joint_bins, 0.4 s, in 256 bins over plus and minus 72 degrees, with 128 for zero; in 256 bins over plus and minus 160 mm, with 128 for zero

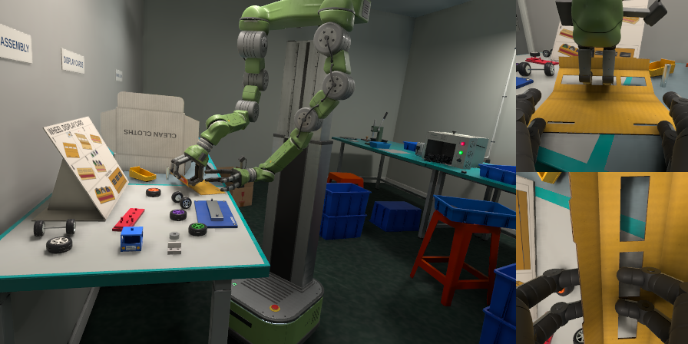R joints -20 -30 46 69 137 70 26, 496 -134 836, 54 -17 -83, -79 25 -56, 28, tips 18 -21 131, 18 22 131, -18 21 131, -18 -21 131. L joints -82 -17 42 16 49 83 27, 349 -98 826, 95 -29 -8, -30 -96 0, 126, tips 18 74 147, 18 -74 147, -18 -74 147, -18 74 147. Torso joints 814. Base. Camera 1220 815 1159, -76 -61 -22, -64 76 9

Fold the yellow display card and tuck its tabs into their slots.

118 124 119 134 108 114 156 48 128 128 128 128 127 127 128 128 128 128 128 128 128 128 128 128 128 128 128 255 128 128 128 128 128 128 128 128 128 128 128 128 128 128 128 128
